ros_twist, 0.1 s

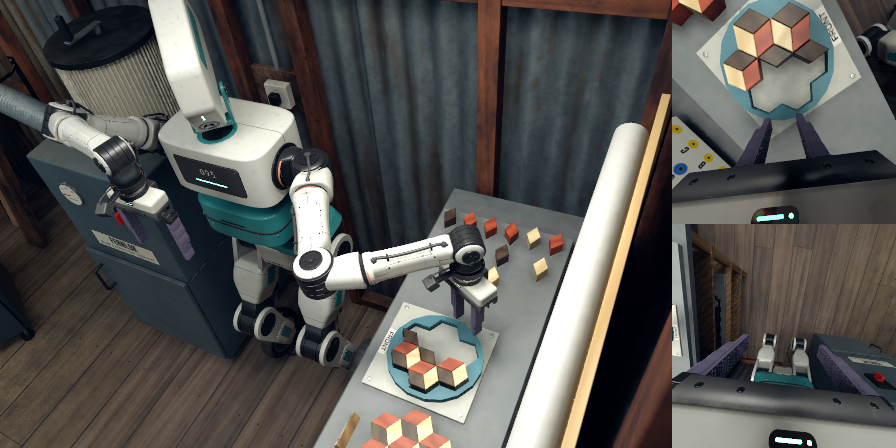R 370 42 1174, 0 0 -100, 0 -100 0, 128. L 168 666 944, 0 0 -100, -48 -88 -1, 46. Base. Camera 877 923 2073, -55 -43 -71, -47 87 -16

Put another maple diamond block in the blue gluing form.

right_twist: {linear: {x: 0.000, y: 0.000, z: 0.000}, angular: {x: 0.00, y: 0.00, z: 0.00}}
right_gripper: {position: 0.128}
left_twist: {linear: {x: -0.226, y: 0.003, z: 0.000}, angular: {x: 0.01, y: -0.03, z: 0.07}}
left_gripper: {position: 0.046}
cmd_vel: {linear: {x: 0.000, y: 0.000}, angular: {z: 0.00}}
